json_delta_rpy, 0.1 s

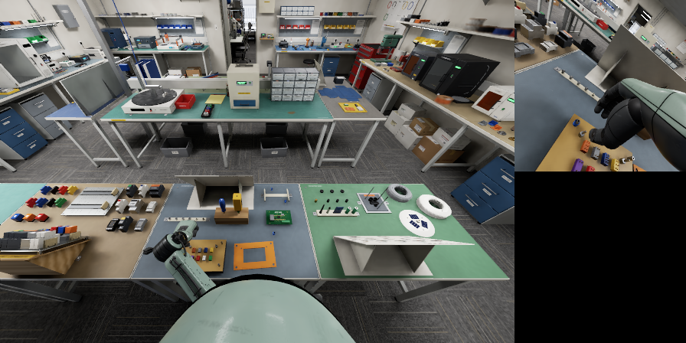R 472 335 113, 4 2 -100, 100 4 4, 35, tips 20 29 149, 31 83 150, 8 83 150, -14 48 79. Base. Head 0 45. Camera 111 1 933, 71 0 -71, 0 -100 0

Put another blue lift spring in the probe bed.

{"arm": {"position": {"x": 4.1, "y": -22.3, "z": 4.8}, "rotation": {"roll": -0.2, "pitch": 0.1, "yaw": 0.4}}}
